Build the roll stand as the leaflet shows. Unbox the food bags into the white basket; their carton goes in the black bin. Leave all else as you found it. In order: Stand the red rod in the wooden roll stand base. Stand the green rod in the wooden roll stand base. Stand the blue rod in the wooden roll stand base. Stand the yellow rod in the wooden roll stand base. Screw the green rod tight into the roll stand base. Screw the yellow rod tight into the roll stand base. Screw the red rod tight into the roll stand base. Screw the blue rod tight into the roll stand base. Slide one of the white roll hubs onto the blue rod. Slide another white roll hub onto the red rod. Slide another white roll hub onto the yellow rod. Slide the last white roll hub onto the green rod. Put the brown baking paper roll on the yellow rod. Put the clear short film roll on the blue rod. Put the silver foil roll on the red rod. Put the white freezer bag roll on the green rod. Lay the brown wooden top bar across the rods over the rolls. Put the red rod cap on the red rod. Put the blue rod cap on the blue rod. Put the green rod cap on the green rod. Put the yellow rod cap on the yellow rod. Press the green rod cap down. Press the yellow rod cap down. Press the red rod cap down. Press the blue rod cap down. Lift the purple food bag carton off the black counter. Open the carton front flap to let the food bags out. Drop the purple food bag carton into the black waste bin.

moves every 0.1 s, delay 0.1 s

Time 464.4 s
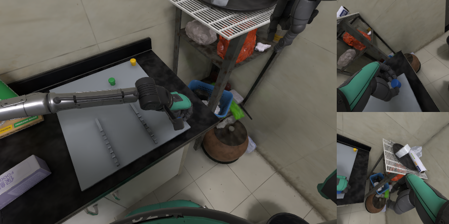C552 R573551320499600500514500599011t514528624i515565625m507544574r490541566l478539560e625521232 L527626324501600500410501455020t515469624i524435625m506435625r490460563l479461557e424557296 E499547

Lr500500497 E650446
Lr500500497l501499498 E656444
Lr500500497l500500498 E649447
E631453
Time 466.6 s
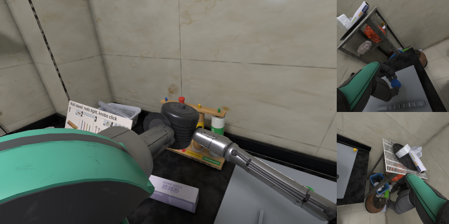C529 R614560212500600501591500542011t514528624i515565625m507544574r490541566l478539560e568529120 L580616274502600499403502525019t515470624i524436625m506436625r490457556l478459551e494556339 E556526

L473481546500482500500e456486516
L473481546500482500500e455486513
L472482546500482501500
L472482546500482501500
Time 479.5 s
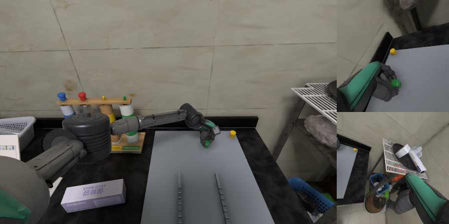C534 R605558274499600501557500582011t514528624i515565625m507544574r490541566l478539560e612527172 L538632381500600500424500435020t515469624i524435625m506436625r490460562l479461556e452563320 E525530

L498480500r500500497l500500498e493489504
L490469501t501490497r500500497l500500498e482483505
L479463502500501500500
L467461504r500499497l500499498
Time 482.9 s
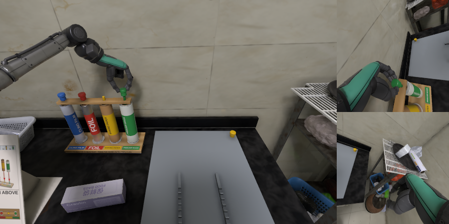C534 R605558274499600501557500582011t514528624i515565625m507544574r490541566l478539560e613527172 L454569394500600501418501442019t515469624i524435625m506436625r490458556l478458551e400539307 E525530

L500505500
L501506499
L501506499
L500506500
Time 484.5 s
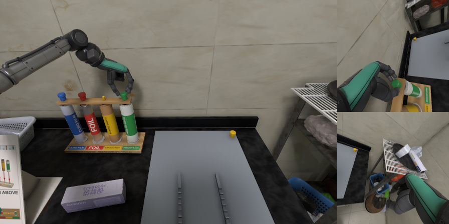C534 R605558274499600501557500582011t514528624i515565625m507544574r490541566l478539560e613527172 L454572394500600501418501442028t516473624i524430625m506432625r490457556l478458551e400540306 E525530

Lr500502506l501503504
L500499500t500502500m500499500r500500504l501501505
L500493500r500500503
L500485500r500500502l500500503
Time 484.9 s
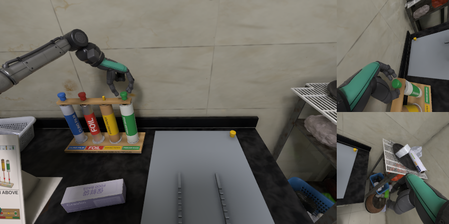C534 R605558274499600501557500582011t514528624i515565625m507544574r490541566l478539560e613527172 L454571394500600501418501442034t515477624i524429625m506429625r490459562l478460557e400540307 E525530

L500475500r500500502
L500471500r500500502l500500502
L500479500r500500502
Ll501500501
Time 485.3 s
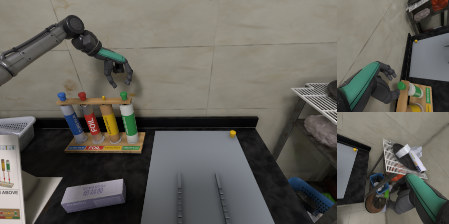C534 R605558274499600501557500582011t514528624i515565625m507544574r490541566l478539560e612527172 L454561394500600502418501442034t515477624i524429625m506429625r490459565l478461559e401538308 E525530

Lr500500501
hold
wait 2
B501496496
B505486485
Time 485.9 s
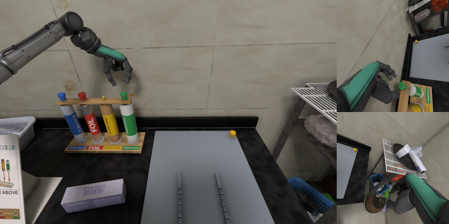C534 R605558274499600501557500582011t514528624i515565625m507544574r490541566l478539560e613527172 L454561394500600501418501442034t515477624i524429625m506429625r490459566l479461560e402537308 E525530

B509470469
B513456455
B516446445
L508497498500500501500 B517443442
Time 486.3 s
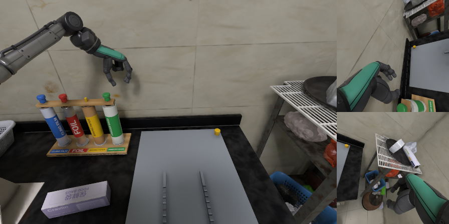C534 R605558274500600500557500582011t514528624i515565625m507544574r490541566l478539560e616527169 L454562394501600501418501442034t515477624i524429625m506429625r490459566l479461560e408537309 E525530

L502498498 B515446445
B512456454
B509470467
B505485483
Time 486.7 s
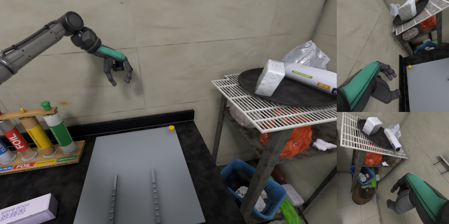C534 R605559274499600501557500582011t514528624i515565625m507544574r490541566l478539560e611527172 L454561394499600501418500442034t515477624i524429625m506429625r490459566l479461560e400537309 E525530

hold
hold
hold
hold
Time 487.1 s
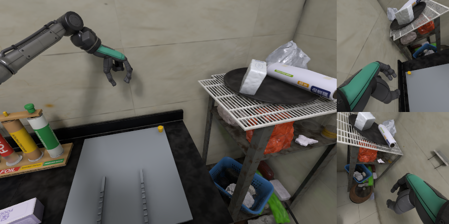C534 R605558274499600501557500582011t514528624i515565625m507544574r490541566l478539560e613527172 L454562394500600501418501442034t515477624i524429625m506429625r490459566l479461560e402537308 E525530

hold
hold
hold
hold
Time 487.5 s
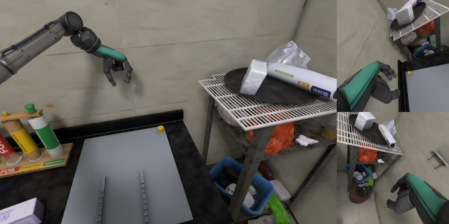C534 R605558274499600501557500582011t514528624i515565625m507544574r490541566l478539560e612527172 L454561394500600501418501442034t515477624i524429625m506429625r490459566l479461560e401537308 E525530

hold
L500500500
L505505498500499500500t500501500i500499500m500499500
L517518495500496500500
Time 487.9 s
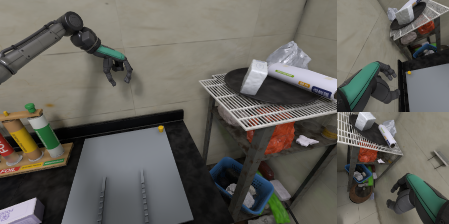C534 R605558274499600501557500582011t514528624i515565625m507544574r490541566l478539560e613527172 L455562394500600501419501442034t515478624i524429625m506429625r490459566l479461560e401538308 E525530

L527532493500493500500t500501500
L533539494500491500500
L535540499500490500500
L536541504500489500500
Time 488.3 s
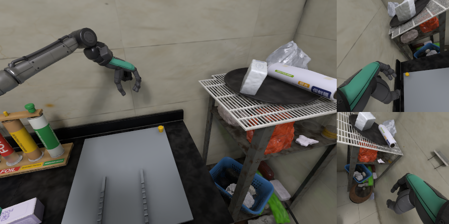C534 R605558274499600501557500582011t514528624i515565625m507544574r490541566l478539560e613527172 L465574391500600501425501434036t515478624i524428625m506428625r490459566l479461560e401541308 E525530

L534541509500489500500
L531542515500489499500
L526541522501489499500e526509517
L521542527501489500500e530511517
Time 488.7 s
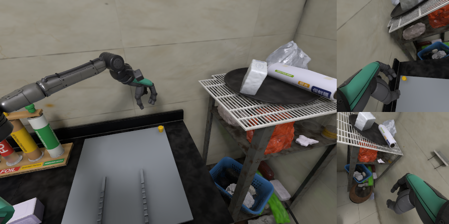C534 R605558274499600501557500582011t514528624i515565625m507544574r490541566l478539560e612527172 L480594397501600500437501422036t515478624i524428625m506428625r490459566l479461560e410546313 E525530

L517541530501489500500e535513518
L514542531500490500500
L510538529501492500500
L505534519501495500500
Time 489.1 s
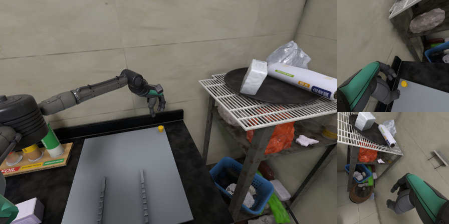C534 R605558274499600501557500582011t514528624i515565625m507544574r490541566l478539560e612527172 L486609407501600500447500415036t515478624i524428625m506428625r490459566l479461560e425552319 E525530

L501527510
L499519504
L499513501
L499509500
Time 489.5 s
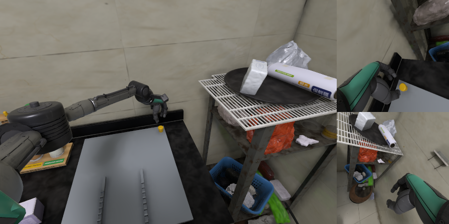C534 R605558274499600501557500582011t514528624i515565625m507544574r490541566l478539560e613527172 L487620411501600500450501413036t515478624i524428625m506428625r490459566l479461560e430556320 E525530

L499506500
hold
L500500500
hold
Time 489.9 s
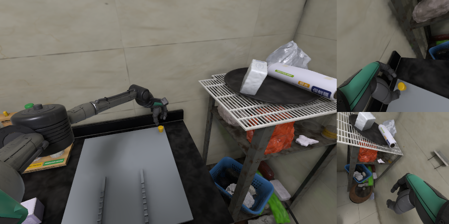C534 R605558274499600501557500582011t514528624i515565625m507544574r490541566l478539560e613527172 L487622411501600501450501413036t515478624i524428625m506428625r490459566l479461560e430557320 E525530

hold
L500513500
L500526500
L500528500
L500519501
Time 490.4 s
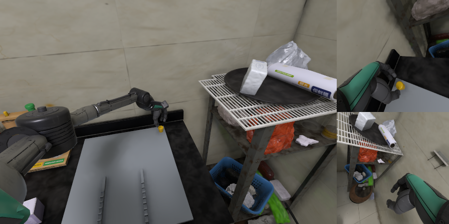C534 R605558274499600501557500582011t514528624i515565625m507544574r490541566l478539560e613527172 L487628411501600500450501413036t515478624i524428625m506428625r490459566l479461560e433560320 E525530

L500509500
hold
L499499500
hold
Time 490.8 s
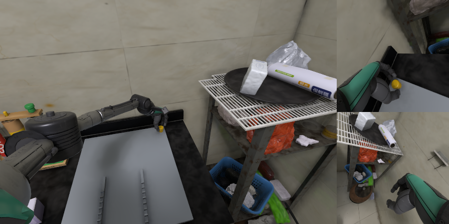C534 R605558274499600501557500582011t514528624i515565625m507544574r490541566l478539560e613527172 L487632411501600501450501413036t515478624i524428625m506428625r490459566l479461560e434561319 E525530

Lt500497500i499503500m500502500
L500501500t500492500i499509500m500508500
L500502500t500497500i500504500m500503500
L500502500t500495499i500503499m500502499r500500499l500500499
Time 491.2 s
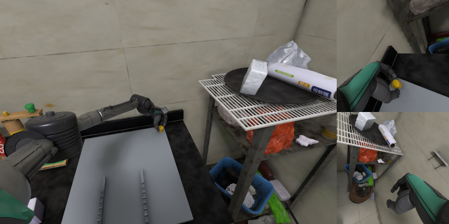C534 R605558274499600501557500582011t514528624i515565625m507544574r490541566l478539560e613527172 L487632411501600501450501413025t515473624i523434626m506433625r490459566l479461560e435561319 E525530

Lt500499500i500503500m500502500r500500501l500501500
Lt500497500i500504500m500504500l500500501
Li500504500
L500498500t500502500i500499500m500504500
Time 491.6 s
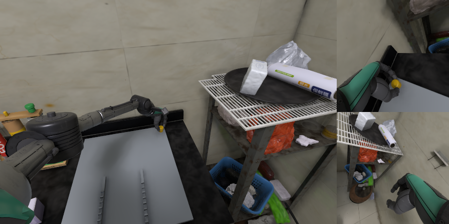C534 R605558274499600501557500582011t514528624i515565625m507544574r490541566l478539560e613527172 L487633411501600501450501413022t515472624i524436626m506435625r490459566l478461560e435562319 E525530

L500490500t500497499i500502499m500501499r500500499l500500499
L500481498t501491498i499504499m500501499r500500497l501500497
L500476486m500501499e475485498
L501477472r500500497l501499497
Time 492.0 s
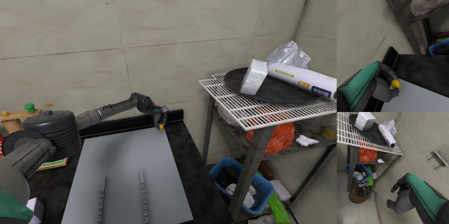C534 R605558274499600501557500582011t514528624i515565625m507544574r490541566l478539560e612527172 L487626410501600501450501413020t515471624i524436625m506436625r490459564l479461558e430558319 E525530

L502485459i499505498m500503499r500500497
L502495455t501492498i499506498m500504499r500500497l500500498
L502500469t501491498r500500497l500500498
L501501487t501490498i500506499l500500498
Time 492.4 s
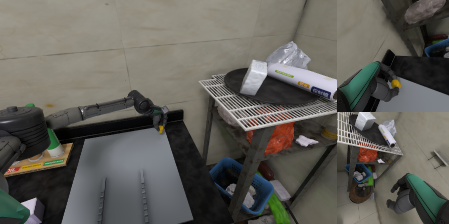C534 R605558274499600501557500582011t514528624i515565625m507544574r490541566l478539560e613528172 L488623395501600501450502414019t515471624i523437625m506437625r490459561l479460555e416555315 E525530

Lr500499497l500499498
Lt500494498i499505499m500502499l500499498
Lr500499498l500499498
Lr500499498
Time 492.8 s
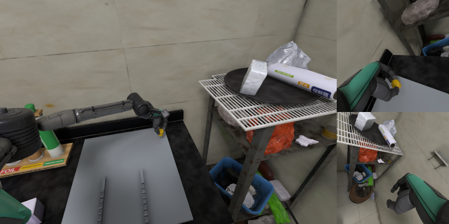C534 R605558274499600501557500582011t514528624i515565625m507544574r490541566l478539560e613528172 L488623394501600501450501414020t515471624i524437626m506436625r490458558l478459552e415555315 E525530

Ll500499499 B498502503
B491506511
B482513522
B473520533
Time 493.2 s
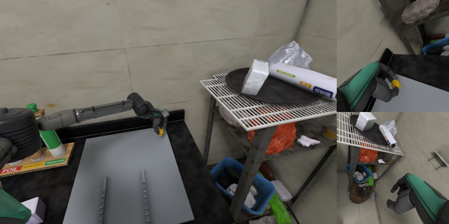C534 R605559274499600500557500582011t514528624i515565625m507544574r490541566l478539560e611527171 L487623394500600500450500414020t515471624i523437626m506436625r490458556l478458551e414555314 E525530

B465526542
B460529548
B459530549
B462528547
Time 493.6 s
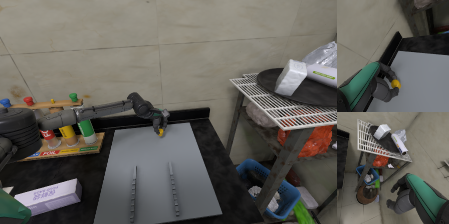C534 R605558274499600501557500582011t514528624i515565625m507544574r490541566l478539560e611528173 L488623394501600501450501414020t515471624i523437626m506436625r490458556l478458551e412555312 E525530

B466525542
B472520535
B481514524
B491507512
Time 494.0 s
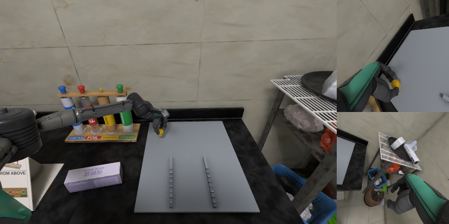C534 R605558274500600501557500582011t514528624i515565625m507544574r490541566l478539560e614528172 L488623394502600501450501414020t515471624i523437625m506436625r490458556l478458551e417555315 E525530

hold
hold
hold
hold
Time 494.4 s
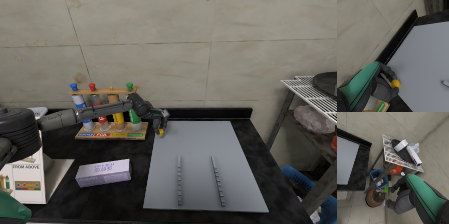C534 R605558274499600501557500582011t514528624i515565625m507544574r490541566l478539560e612527172 L487623394501600501450501414020t515471624i523437625m506436625r490458556l478458551e415555315 E525530

Lt502493499
hold
hold
hold
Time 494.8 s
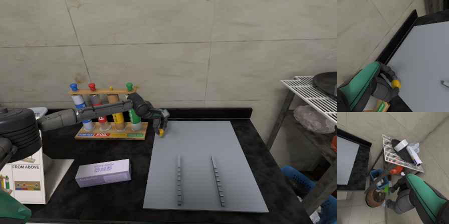C534 R605558274499600501557500582011t514528624i515565625m507544574r490541566l478539560e613528172 L488623394501600501450501414020t515471624i523437626m506436625r490458556l478458551e416555315 E525530

hold
hold
L495490499
L491480498500499500500t501492498r499499499
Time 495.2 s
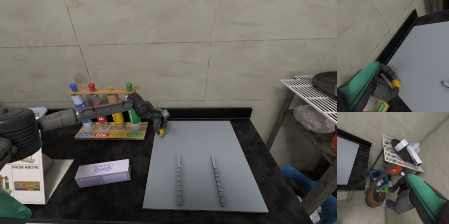C534 R605558274499600501557500582011t514528624i515565625m507544574r490541566l478539560e613528172 L487622394501600501450501414020t515471624i523437626m506436625r490458556l478458551e415555315 E525530

L486466497500498500500
L482457495500497500500i500505498
L478450496500496500500t501491498i500506498m500503499
L476448497500496500500t501490497
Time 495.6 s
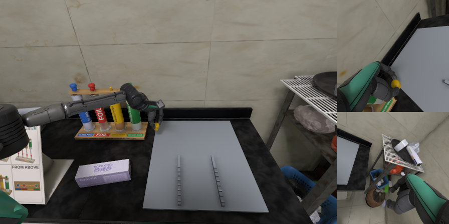C534 R605558274499600501557500582011t514528624i515565625m507544574r490541566l478539560e613528172 L480605393501600501453502412019t515471624i524437625m506436625r490457556l478458551e407549311 E525530

L473448498499496500500
L471450499499496500500t501489497i499507498m499504499
L469452501499495500500
L467454504500495500500
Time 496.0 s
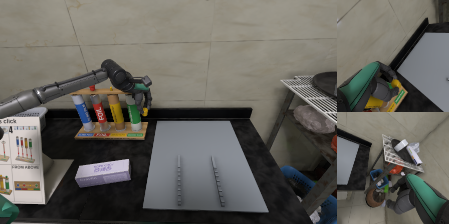C534 R605558274499600501557500582011t514528624i515565625m507544574r490541566l478539560e613528172 L468585393501600501459501409019t515470624i525437625m506437625r490457556l478458551e400543307 E525530

L463457510500494500500e493486495
L460462515499493500500
L458469522499491501500
L458477528500491501500
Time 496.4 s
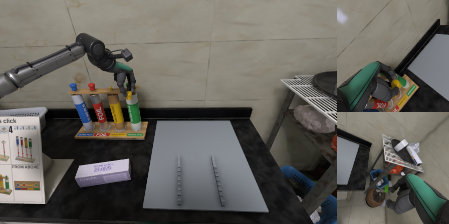C534 R605558274499600501557500582011t514528624i515565625m507544574r490541566l478539560e613527172 L454570397501600501467501406019t515470624i525437625m506437625r490457556l478458551e399539306 E525530

L459482535500491501500
L462486538500491500500
L472494534500493500500
L481501527501495501500
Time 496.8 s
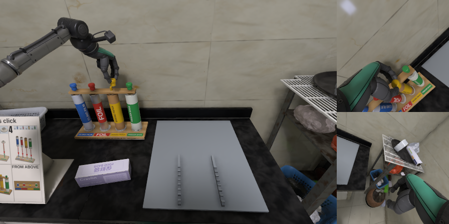C534 R605558274499600501557500582011t514528624i515565625m507544574r490541566l478539560e613527172 L438563412501600500479500402019t515470624i525437625m506437625r490457556l478458551e407537312 E525530

L491508515
L497511505
L500511500
L500508500
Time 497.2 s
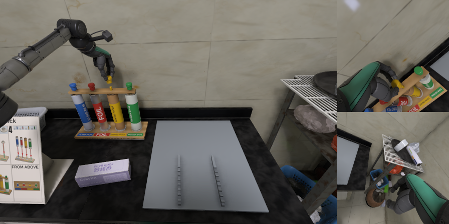C534 R605558274499600501557500582011t514528624i515565625m507544574r490541566l478539560e612527172 L435566417500600500482500402019t515470624i525437625m506437625r490457556l478458551e409538313 E525530

L500504500
hold
hold
hold
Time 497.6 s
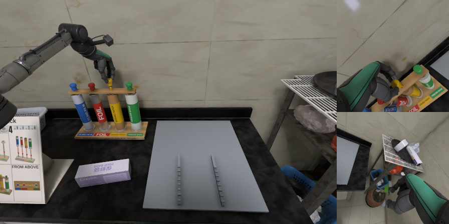C534 R605558274499600501557500582011t514528624i515565625m507544574r490541566l478539560e613527172 L435568417500600501482501402019t515470624i525437625m506437625r489457556l478458551e409538313 E525530

L501502500
L501504500
L501505499
L500504499
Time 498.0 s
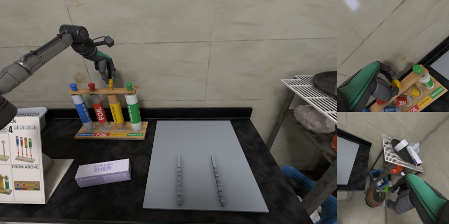C534 R605558274499600501557500582011t514528624i515565625m507544574r490541566l478539560e613527172 L435570417500600501482501402019t515470624i525437625m506437625r489457556l478458551e409538313 E525530

L500505500
L500506500
L500507500
L500505500
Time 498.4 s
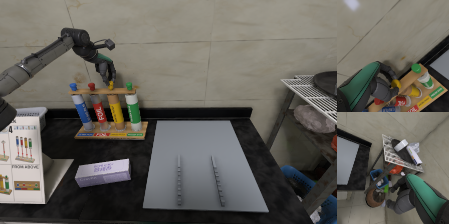C534 R605558274499600501557500582011t514528624i515565625m507544574r490541566l478539560e613527172 L435572417500600501482501402019t515470624i525437625m505437625r489457556l478458551e408539313 E525530

L500503500
Li498508498m501504499
hold
hold
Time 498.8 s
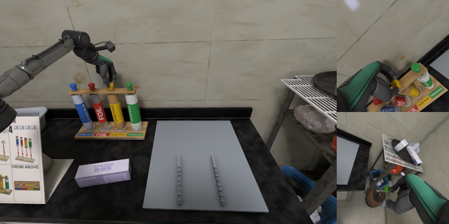C534 R605558274499600501557500582011t514528624i515565625m507544574r490541566l478539560e613527172 L435573417500600501482501402019t515470624i524437625m506437625r489457556l478458551e408540313 E525530

L500498499t501495499i499504499m500502499
L500497499t500499500i501500500m499500500
Lt500501500i500499500m499499500
Lt500501500i500498500m500498500
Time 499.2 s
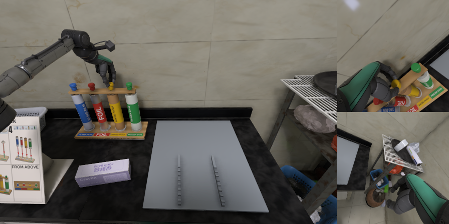C534 R605558274499600501557500582011t514528624i515565625m507544574r490541566l478539560e613527172 L435572417500600501482501402022t515472624i525436626m506436625r489457556l478458551e408539313 E525530

Lt500502500i500498500m500498500
Lt500503500i500497500m500497500
Lt500505500i500494500m500495500r500501504l501502502
Li499495500m500495500l500501503
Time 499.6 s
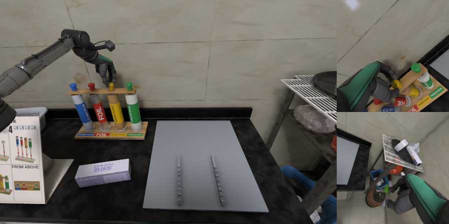C534 R605558274499600501557500582011t514528624i515565625m507544574r490541566l478539560e613527172 L435572417500600501482501402030t515476624i525431626m506431625r490458558l478459553e408539313 E525530

Lr500502507l501502505
L500498500l500501503
L500492500r500499503l500500503
L500485500r500500502l500500502
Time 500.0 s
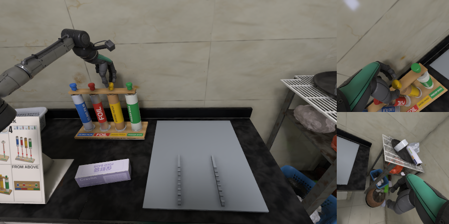C534 R605558274499600501557500582011t514528624i515565625m507544574r490541566l478539560e613527172 L435570417500600501482501402034t515477624i524429626m506429625r490459563l478460557e409539313 E525530

L500476500r500500502
L500471500l501500501e505487502
L500479500r500501501l501500501
Lr500501501
